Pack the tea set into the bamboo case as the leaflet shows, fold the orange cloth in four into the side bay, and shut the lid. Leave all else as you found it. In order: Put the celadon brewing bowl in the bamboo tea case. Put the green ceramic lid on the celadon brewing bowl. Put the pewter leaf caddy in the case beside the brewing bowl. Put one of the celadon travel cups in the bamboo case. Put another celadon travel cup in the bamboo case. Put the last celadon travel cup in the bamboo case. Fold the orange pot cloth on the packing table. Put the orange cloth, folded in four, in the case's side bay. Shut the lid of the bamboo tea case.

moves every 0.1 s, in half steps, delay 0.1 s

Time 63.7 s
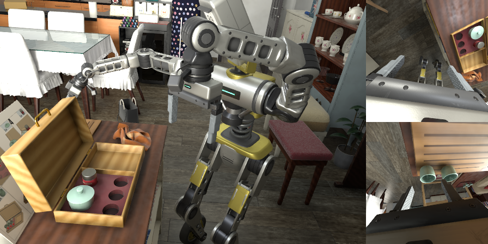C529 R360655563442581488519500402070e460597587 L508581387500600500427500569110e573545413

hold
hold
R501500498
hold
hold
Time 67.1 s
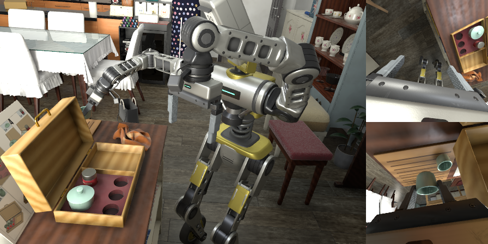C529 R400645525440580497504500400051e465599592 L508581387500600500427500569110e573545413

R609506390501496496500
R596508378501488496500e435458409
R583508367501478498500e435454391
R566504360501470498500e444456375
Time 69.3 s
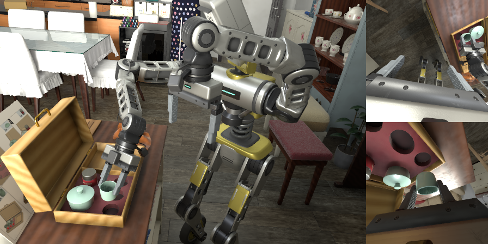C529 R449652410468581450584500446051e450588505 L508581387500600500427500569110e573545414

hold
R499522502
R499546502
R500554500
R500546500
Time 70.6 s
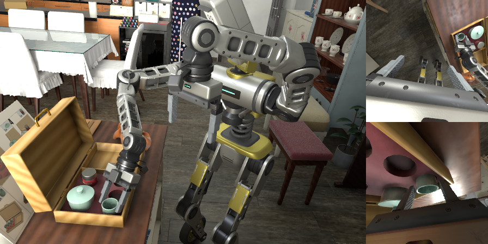C529 R449670411468581450584500446061e451598503 L508580387500600500427500569110e573544413

hold
R500492500
R502464501
R499430502
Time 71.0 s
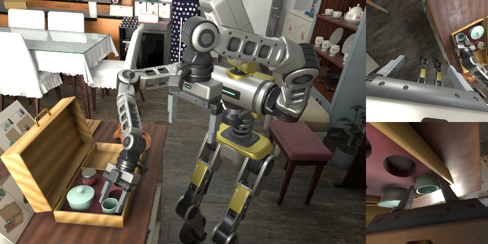C529 R449669411468581450584500446061e451598503 L508581387500600500427500569110e573545414

R497406510500502500500
R493406527500504500500e489442534
R482438570500508500500
R469476616502514501503
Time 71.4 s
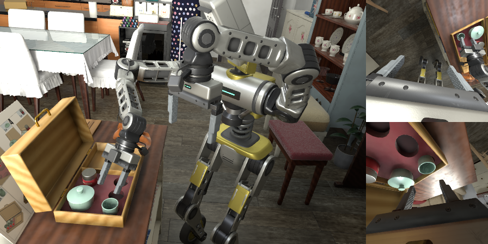C529 R448651415467580450583500444061e449588507 L508581387500600500427500569110e573545414

R463496639500516500500
R464504644500516500500e478500627
R464508644500518500500e489504631
R464508644501518498500e503510640
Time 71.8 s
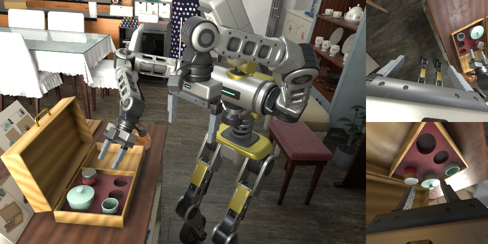C529 R440649448461580455575500434064e443585539 L508581387500600500427500569110e573544413

R463508646503516499500e518520640
R466508645502516501504e532528647
R463506646502518501500
R461508645500520500500
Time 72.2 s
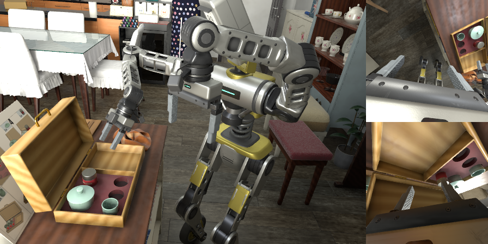C529 R432651479456581461566500425068e450591571 L508581387500600500427500569110e573545414

R451506640500522500500
R438506633502524501500
R418508623503530499500
R401508611501536498500e546526540
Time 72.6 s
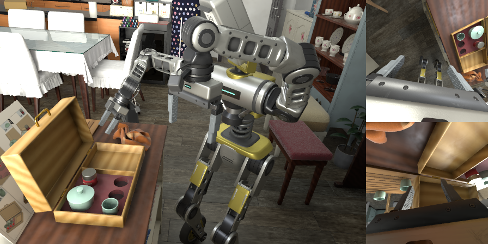C529 R422652504450581468554500416068e463598590 L508581387500600500427500569110e573545414

R386508593500540500500
R374506577502544501500
R365506566502546501500
R361506558500548500500
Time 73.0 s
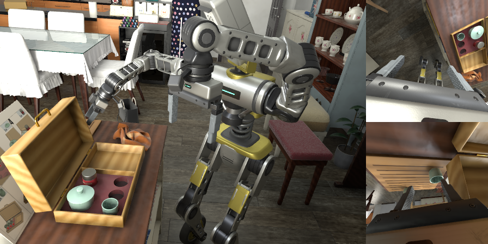C529 R397653524444581484526500404068e467600594 L508581387500600500427500569110e573545414

R363506554500548500500
R366506551501548503500
R381504543501542503500
R405504534501532503500e456480421
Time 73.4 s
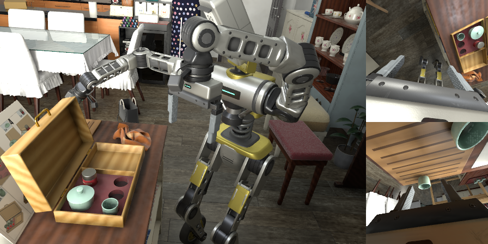C529 R368655536442581505492500400068e455595581 L508581387500600500427500569110e573545414

R446500518499518502500
hold
hold
R499500496502500501500
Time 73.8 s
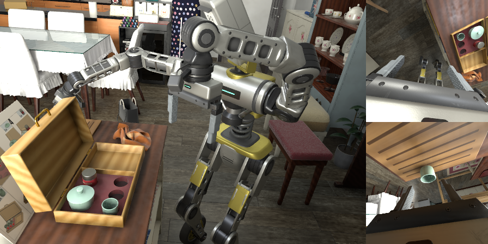C529 R358655540442581511480499402068e449592570 L508581387500600500427500569110e573545414

hold
hold
R484524503
R468546507
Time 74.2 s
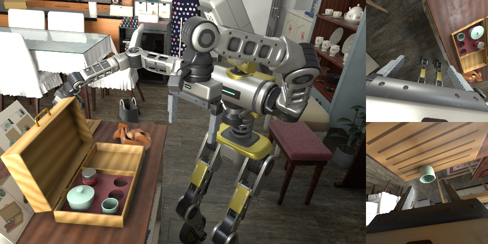C529 R357657540442581511480500402068e448593568 L508581387500600500427500569110e573545414

R462556507
R465550505
R472538503
R480526502500500500478
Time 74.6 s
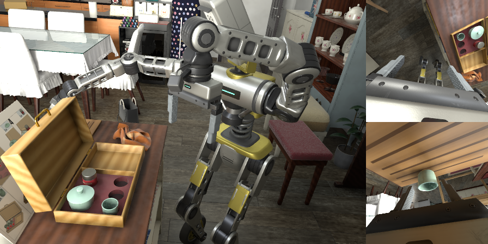C529 R350666541442581512480500402068e445596560 L508581387500600500427500569110e573545414

R489514503
hold
hold
R500498500
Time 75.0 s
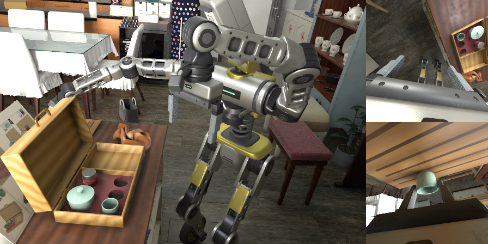C529 R348669541442581512480500402052e444600555 L509581387500600500427500569110e573545414

R500466500
R500428500
R509402499500498500500
R521400494500496500500
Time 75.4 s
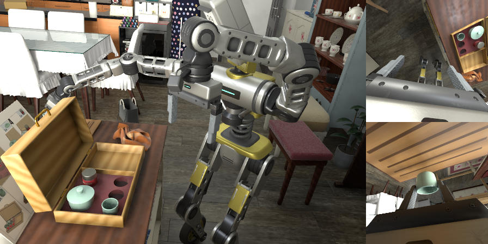C529 R348659541443581512480500402052e445596558 L508581387500600500427500569110e573545414

R550430487500494500500
R581466478500490500500
R604488471500486500500
R623496464500482500500
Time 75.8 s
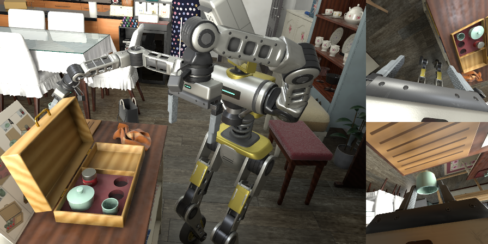C529 R364646537441581507488500401052e453592577 L508581387500600500427500569110e573545414

R638500458498480499500
R644502456499480497500
R644504452501478498500e542528545
R639506442501478498500e529522526
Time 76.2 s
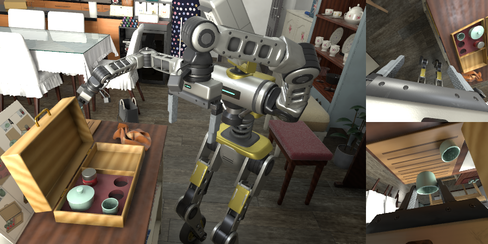C529 R390645529441581499501500400052e461597588 L508581387500600500427500569110e573545414

R631504427501478498500e506508506
R618504408501478498500
R603506390501478498500
R585506374499478497500
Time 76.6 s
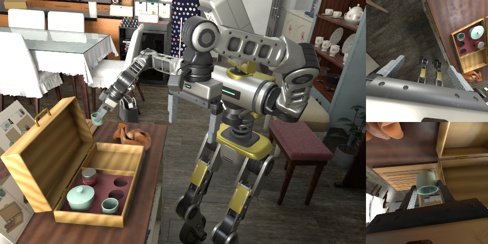C529 R419646509441580489519500402052e459596586 L508581387500600500427500569110e573545414

R569504365499478497500e427444382
R558504359501478498500e434442361
R553502357500478500500e450448356
R551502357498478499500
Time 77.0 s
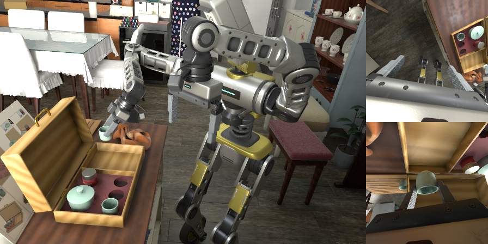C529 R432646479444581480534500406052e446585558 L508581387500600500427500569110e573545414

R551500357498478499500
R551500357500480500500
R551500357500480500500e511486361
R549500356498478499500
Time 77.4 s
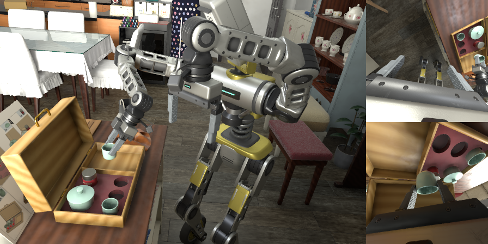C529 R441646452447581473546501411052e444582535 L508581387500600500427500569110e572545414

R543508373498480499500
R531528411498486499500
R516534451498492499500
R504520480
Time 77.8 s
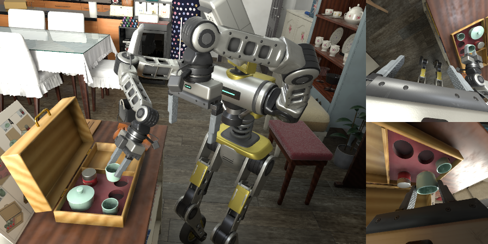C529 R450650429451581467556500417052e448583511 L508581387500600500427500569110e573545414

hold
R499500502
hold
R499510502
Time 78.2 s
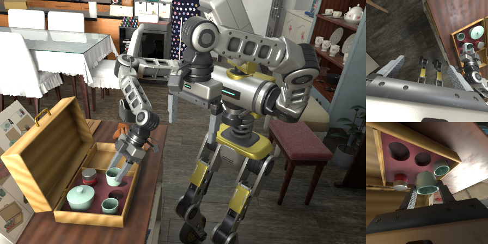C529 R450652428452581466557499418052e449585509 L508581387500600500427500569110e573545414

R499530502502500501500
R501548503e501522490
R501552503e501524490
R499548502e504518489
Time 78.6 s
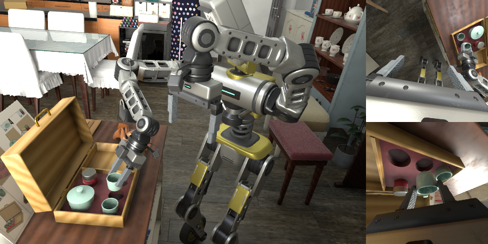C529 R450659428452581467557500418052e449588508 L508581387500600500427500569110e573545414

R500536500e503516490
R502526501
R500522500
R500524500
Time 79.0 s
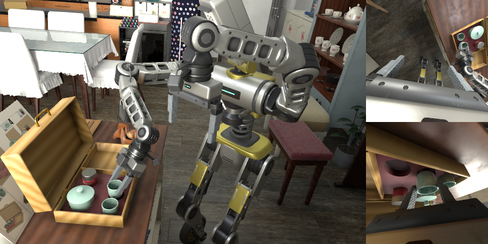C529 R450666428452581467557500418052e450591506 L508581387500600500427500569110e573545414

R500522500
R500520500500500500510
R500512500500500500509
hold
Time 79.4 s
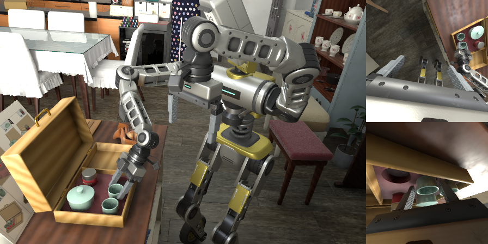C529 R450671428452581467557500418062e450594505 L508581387500600500427500569110e573545414

hold
R500486500
R500454500
R499422504
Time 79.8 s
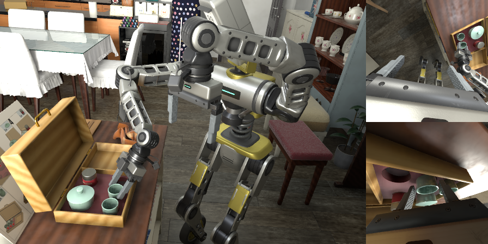C529 R450669428452581467557500418061e450594506 L508581387500600500427500569110e573545414

R496404511501504498500e494444525
R488414536501512492500e488450544
R472450581500528481500e476470581
R459484621498542472503e471492610
